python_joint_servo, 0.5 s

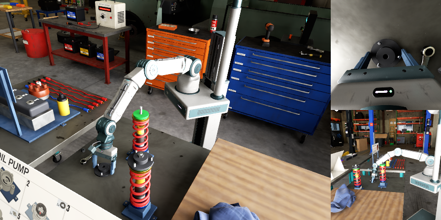R joints -24 74 13 55 -12 41 -11, 678 366 15, 14 16 -98, 71 -70 -1, 88. Torso joints 517. Base. Camera 773 1217 868, -36 -77 -52, -92 38 7
arm.servo_j([-0.415, 1.291, 0.223, 0.957, -0.209, 0.710, -0.190])
arm.gripper.move(0.088)
torso.move(0.517)
base.move(0.000, 0.000, 0.000)

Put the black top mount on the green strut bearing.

arm.servo_j([-0.410, 1.014, 0.199, 1.195, -0.176, 0.739, -0.077])
arm.gripper.move(0.083)
